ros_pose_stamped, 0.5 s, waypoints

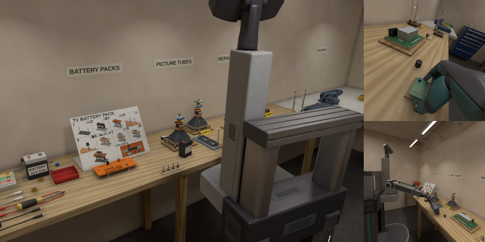R 628 -349 825, 34 6 -94, 18 -98 0, 30, tips 15 11 122, 15 76 123, 6 37 87, -9 31 78, -19 32 70. Base. Camera -748 727 1603, 84 -41 -35, -43 -90 2
pose: {position: {x: 0.6281, y: -0.3486, z: 0.8248}, orientation: {x: -0.981, y: -0.091, z: -0.173, w: 0.016}}
gripper: {position: 0.0300}
thumb: {thumb_x: 0.0152, thumb_y: 0.0113, thumb_z: 0.1219}
index: {index_x: 0.0152, index_y: 0.0760, index_z: 0.1226}
middle: {middle_x: 0.0060, middle_y: 0.0366, middle_z: 0.0865}
ring: {ring_x: -0.0088, ring_y: 0.0313, ring_z: 0.0782}
little: {little_x: -0.0185, little_y: 0.0322, little_z: 0.0703}
base: {forward: 0.0000, left: 0.0000, turn_left: 0.000}

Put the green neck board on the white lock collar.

gripper: {position: 0.0117}
thumb: {thumb_x: 0.0151, thumb_y: 0.0185, thumb_z: 0.1221}
index: {index_x: 0.0152, index_y: 0.0698, index_z: 0.1227}
middle: {middle_x: 0.0060, middle_y: 0.0347, middle_z: 0.0826}
ring: {ring_x: -0.0088, ring_y: 0.0303, ring_z: 0.0742}
little: {little_x: -0.0165, little_y: 0.0312, little_z: 0.0663}
